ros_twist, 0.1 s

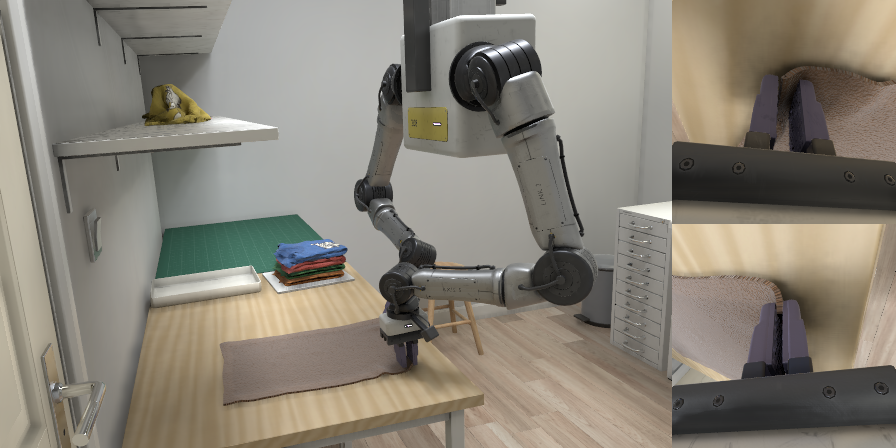R 147 -128 24, 47 0 -88, -88 1 -47, 4. L 200 111 20, -4 0 -100, 100 -1 -4, 14. Base. Camera 608 1152 576, -24 -95 -22, -96 26 -6

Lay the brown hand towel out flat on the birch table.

right_twist: {linear: {x: 0.000, y: 0.002, z: 0.009}, angular: {x: 0.00, y: 0.00, z: 0.00}}
right_gripper: {position: 0.015}
left_twist: {linear: {x: 0.000, y: -0.004, z: 0.002}, angular: {x: 0.00, y: 0.00, z: 0.00}}
left_gripper: {position: 0.018}
cmd_vel: {linear: {x: 0.000, y: 0.000}, angular: {z: 0.00}}
